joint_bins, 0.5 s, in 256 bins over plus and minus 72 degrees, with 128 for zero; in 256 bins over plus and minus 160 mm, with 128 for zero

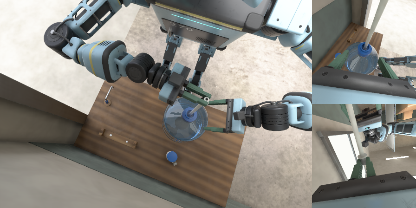R joints 103 33 -75 125 -126 15 -150, 404 98 561, 13 99 0, -99 13 -2, 13. L joints 86 71 -64 131 -76 49 -30, 399 160 386, 14 -75 -64, -98 -18 -1, 88. Torso joints 421. Base. Camera 578 15 1053, -22 -8 -97, -34 94 0

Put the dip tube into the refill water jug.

105 130 117 122 113 113 116 0 128 128 128 128 128 128 128 204 128 128 128 128
